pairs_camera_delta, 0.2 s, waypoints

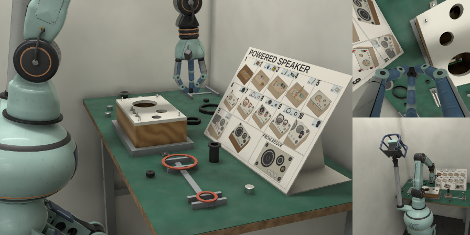R 46 -90 1305, 6 95 30, -83 -12 55, 15, tips 0 -15 146, 14 8 146, -14 8 147. Base. Camera 481, 0 -95 -32

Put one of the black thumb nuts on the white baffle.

position x=-20 y=+23 z=-53 rotation rx=-0.7 ry=+0.8 rz=+0.5 grip=-15 thumb thumb_x=+0 thumb_y=+13 thumb_z=-6 index index_x=-16 index_y=-8 index_z=-8 middle middle_x=+18 middle_y=-11 middle_z=-11 | base forward=+0 left=+0 turn_left=+0.0
